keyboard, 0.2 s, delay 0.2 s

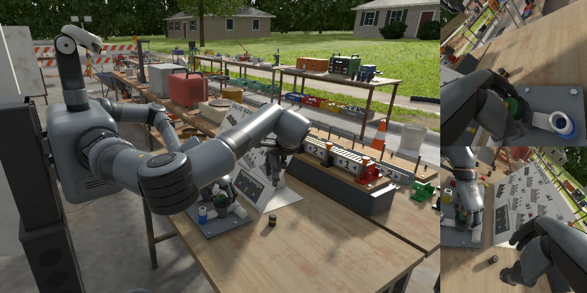R 164 416 743, -1 100 0, 1 0 100, 46, tips 17 16 124, 26 78 125, 6 78 125, -13 40 67. L -2 583 861, -1 100 0, -95 -1 30, 51, tips 17 -14 124, 27 -81 125, 6 -83 125, -13 -40 61. Base. Camera 665, 0 39 92, 100 0 0

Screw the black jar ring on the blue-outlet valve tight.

L> d1 w2 e16 x15 ring 0 -1 -2
